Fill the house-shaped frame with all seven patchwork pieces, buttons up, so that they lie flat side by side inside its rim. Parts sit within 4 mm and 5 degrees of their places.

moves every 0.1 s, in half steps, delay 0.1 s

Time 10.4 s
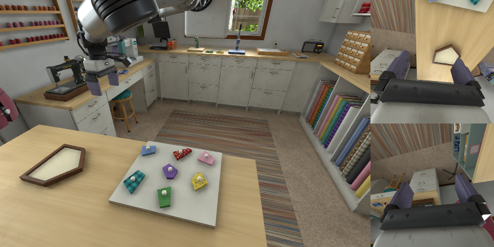C533 R389557517500600500474500403094e446503575 L424563407500600500474500403094e471495344

hold
B500505500
B499518500
B499534500
B499543499
B499539499
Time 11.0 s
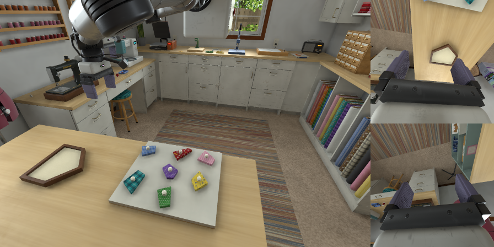C533 R386557506500600500474500403094e444503564 L421563396500600500474500403094e469495333

B499526500
B500510501
B500500505
B500497512
B500498520
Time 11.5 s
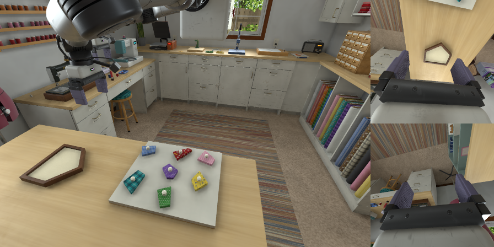C533 R385557498500600500475500403094e441503556 L421563388500600500476500403094e469495326

B500500527
B500501534
B500501540
B500500546
B500500552
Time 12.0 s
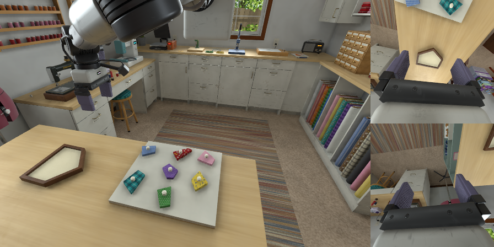C533 R382557480500600500488500401094e431503545 L432563376500600500488500401094e488495320

B500500558
B500500564
B500500569
B500500573
B500500576
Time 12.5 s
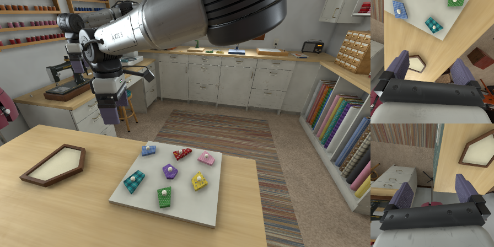C533 R383557447500600500511500401094e415503521 L456563357500600500511500401094e523495316

B500500580
B500500583
B500500585
B500500587
B500500588
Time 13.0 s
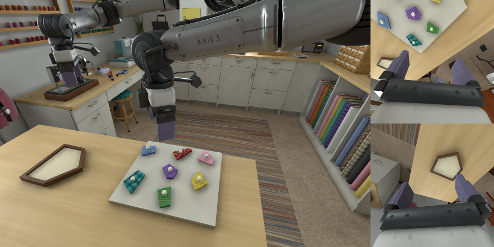C533 R396557406500600500540500408094e405503487 L492563342500600500540500408094e568494322

B500500589
B500500589
B500500589
B500500588
B500500586
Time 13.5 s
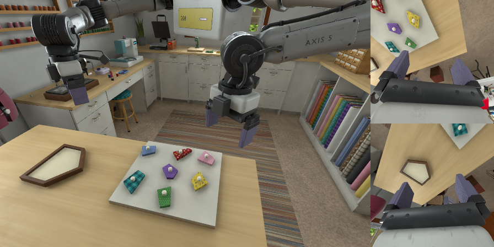C533 R422557369500600500567500426094e405503448 L533563338500600500567500426094e612494344

B500500583
B500500581
B500500577
B500500574
B500500569
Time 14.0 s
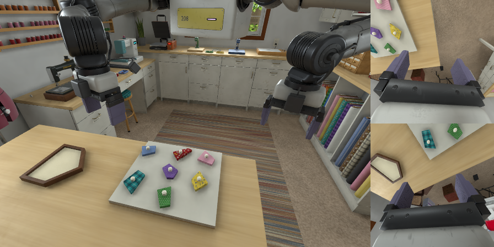C533 R451557346500600500584500446094e413503421 L567563345500600500584500446094e639494368

B500500565
B500500559
B500500553
B500500548
B500500542
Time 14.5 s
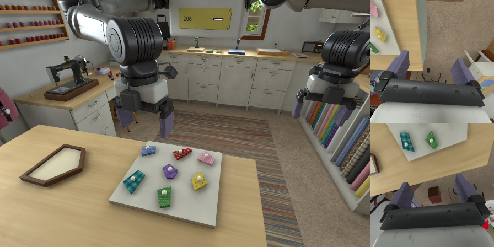C533 R479557333500600500594500465094e426503397 L592563357500600500594500465094e658494396

B500500535
B500500528
B500500521
B500500514
B500500507
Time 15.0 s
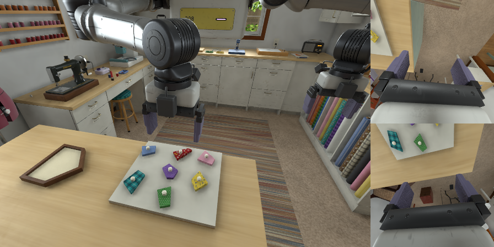C533 R494557329500600500597500475094e435503386 L604563365500600500597500475094e666495413

hold
hold
R498500510
R495498523502498500500
R491498553504494501500
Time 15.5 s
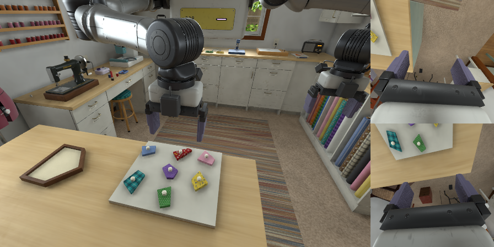C533 R495557331500600500597500476094e435503386 L604563366500600500597500476094e666495414

R485496579504490499500
R481498598506488499500
R480496604508488500500
R482496605508488500500
R480496606508488500500
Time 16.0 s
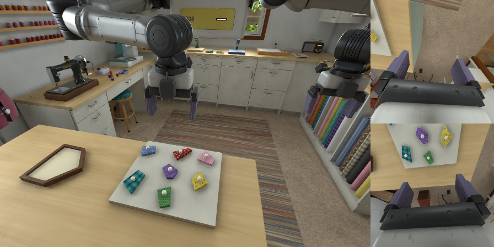C533 R490556355500600505599501486094e419504393 L605563366500600500597500476094e667495414

R480496606508488500500
R482496606506488499500
R482496605506486499500
R480496602508488500500
R482496592508490500500
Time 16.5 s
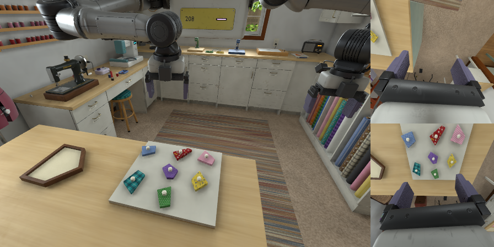C533 R485555382500599510600501497094e407505401 L605563366500600500597500476094e667495414

R486496577506492499500
R492498549504494499500
R495500525
hold
hold
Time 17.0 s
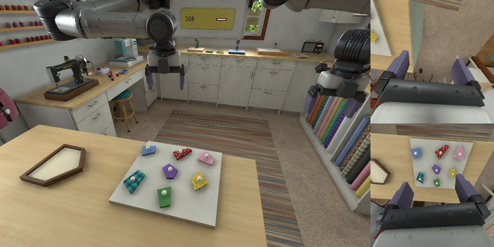C533 R483554393500599513600500502094e403506405 L605563366500600500597500476094e667495414

hold
R500502500 L500502500
R500508500e500508500 L500510500e500510500
R500520500e500520498 L500520500e500520500
R500532500e500532498 L500532500e500532500
R502540500e500540500 L500540500e500540500
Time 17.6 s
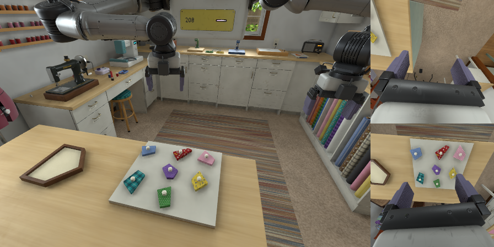C533 R483558393500599513600500501094e403510405 L604566366500600500597500476094e666499414

R500548500e502546502 L500548500e500546500
R500552500e502548502 L500552500e500548500
R500548500e500544500 L500548500e500546500
R500544500e500544500 L500544500e500544500
R500544500e500544500 L500544500e500544500
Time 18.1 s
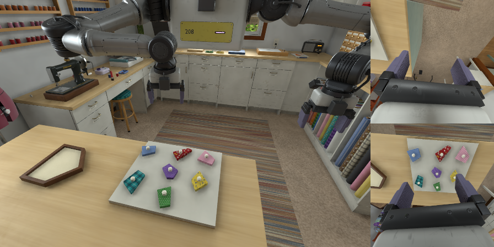C533 R483570393500599513600500502094e403521405 L605578366500600500597500476094e666511414

R500542500e500542500 L500542500e500542500
R500542500e500542500 L500542500e500542500
R500540500e500542500 L500540500e500542500
R500544500e500544500 L500542500e500542500
R500542500e500542500 L500542500e500542500
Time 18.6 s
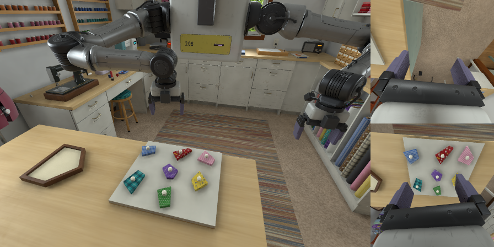C533 R483580393500599513600500502094e403530405 L604589366500600500597500476094e666520414

R500544500e500542500 L500544500e500542500
R500540500e500540500 L500542500e500542500
R500538500e500540500 L500538500e500540500
R500538500e500540500 L500538500e500540500
R500542500e500542500 L500540500e500540500
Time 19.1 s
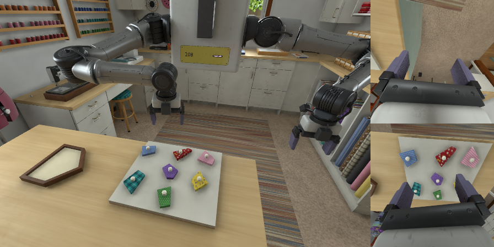C533 R483590393500599513600500502094e403541405 L604599366500600500597500476094e666530414

R500542500e500542500 L500542500e500540500
R500540500e500542500 L500542500e500540500
R500540500e500540500 L500540500e500540500
R500540500e500540500 L500540500e500540500
R500538500e500538500 L500538500e500540500
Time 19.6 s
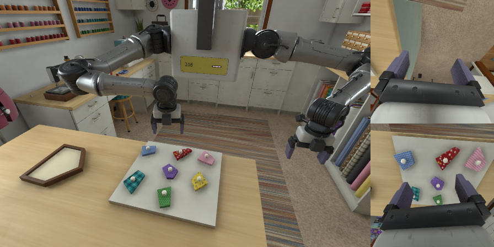C533 R483602393500599513600500502094e403554405 L604611366500600500597500476094e666543414

R500536500e500538500 L500536500e500538500
R500528500e498532498 L500528500e502532500
R500518500e498524498 L500518500e502520500
R500508500 L500508500
hold
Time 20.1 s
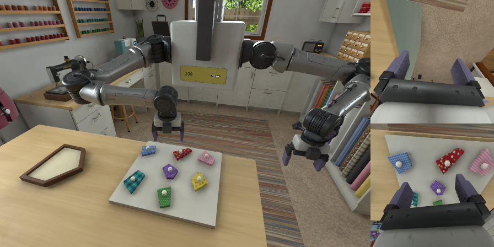C533 R483609393500599513600500502094e403561405 L604618366500600500597500476094e667550414

hold
hold
hold
R508504491500500500460
R516508481498500500460
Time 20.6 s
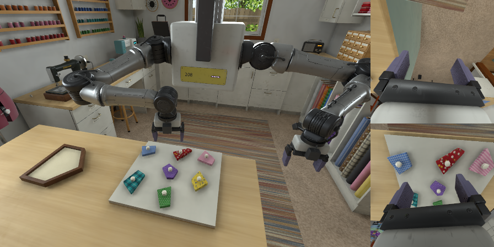C533 R483610393500599513600500501094e404561405 L604618366500600500597500476094e667550414

R537516459496502501460
R554522438492506500460
R570528423490508500460
R573530417490508500462
R575532416490506500500
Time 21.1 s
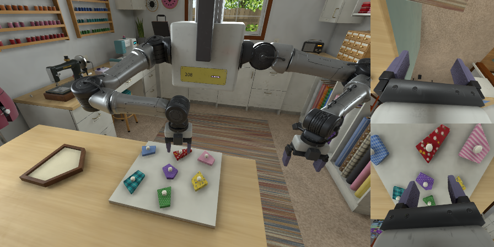C533 R497615377500600507600500497056e418564395 L604618366500600500597500476094e666550414

R573530417490506500500
R564526428492506500500
R551520441492506500500
R535514460
R519508479496502499500
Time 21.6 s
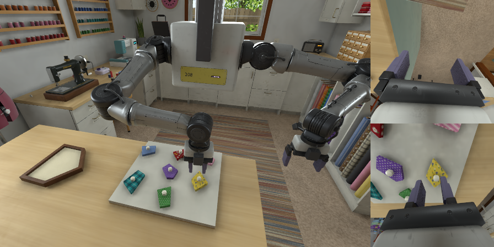C533 R512621361500600501600500492036e436567388 L605618366500600500597500476094e666550414

R506504491
hold
hold
hold
R498516500
R496530499
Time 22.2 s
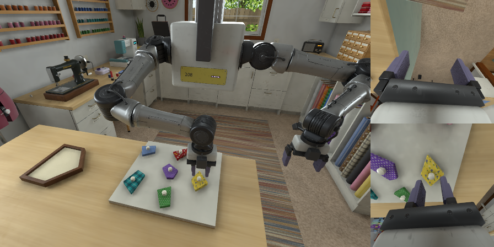C533 R513622359500600500600500492036e437568388 L604618366500600500597500476094e666550414

R498540500
R500538500500500500474
R500530500
R500520500
R500510500
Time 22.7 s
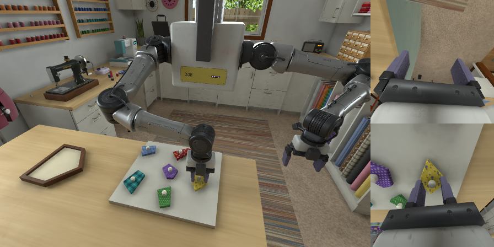C533 R513631359500600500600500492035e438572389 L605618366500600500597500476094e666550414

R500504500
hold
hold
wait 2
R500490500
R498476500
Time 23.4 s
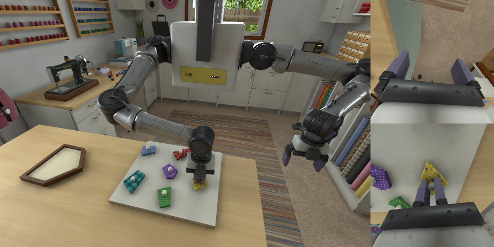C533 R513631359500600500600500492015e438572389 L604618366500600500597500476094e666550414

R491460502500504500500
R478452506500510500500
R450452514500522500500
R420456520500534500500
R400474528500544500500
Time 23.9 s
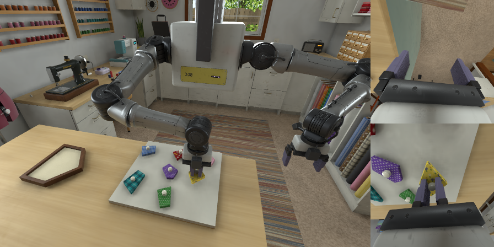C533 R506621361500600500598500481016e427566391 L605618366500600500597500476094e666550414

R391488530500548500500
R389498532502550500500
R389500532502550500500
R389500532502550500500
R389500530500548500500
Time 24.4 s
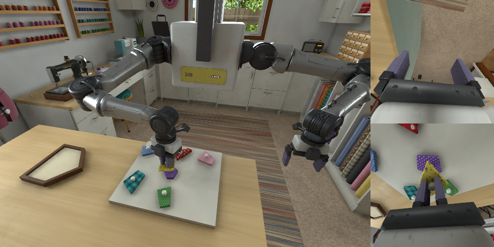C533 R480618368500600500584500445015e407565403 L604618366500600500597500476094e667549414

R389500530500548500500
R389500530500548500500
R389500532500550500500
R389500532500548500500
R389500530502548500500
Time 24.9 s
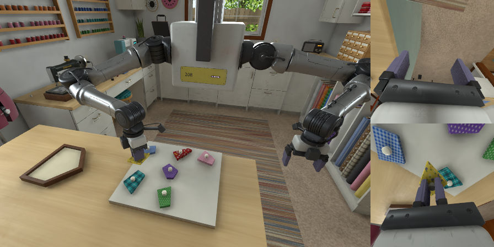C533 R452618376501600500552499415015e387563425 L604618366500600500597500476094e667549414

R389502530502548500500
R389502530500550502500
R389500532500550502500
R389500532500548500500
R389500530500548500500
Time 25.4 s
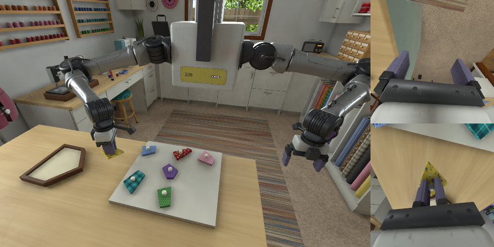C533 R420618384500600500506500400015e374556453 L604618366500600500597500476094e667550414

R389500530500550500500
R389500530500550500500
R389500530500548500500
R391504530500548502500
R402512528500544502500
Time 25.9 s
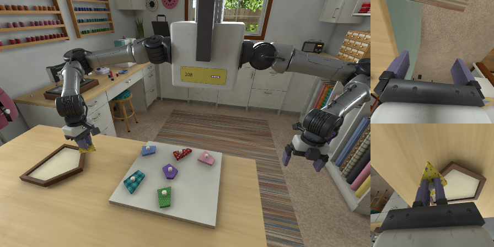C533 R391618392501600500463500407015e371550469 L604618366500600500597500476094e667550414

R417520523500536500500
R446526515500524500500
R470528508500512500500
R489524502500504502500
R498516500
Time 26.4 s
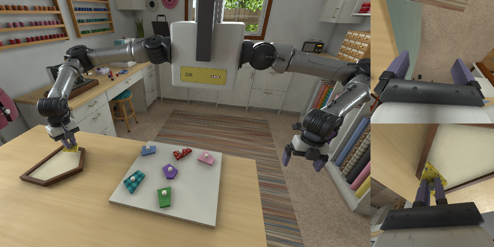C533 R375624396500600500442500419015e371550473 L604618366500600500597500476094e666550414

hold
R500502500
hold
hold
R502512502500502498500
R501522504
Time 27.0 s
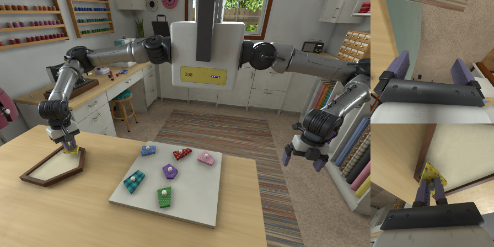C533 R375626396500600499442499419015e371551472 L604618366500600500597500476094e666550414

R501526504e500498492
R500522502e500500490
R500516500
R500516502
R500510500
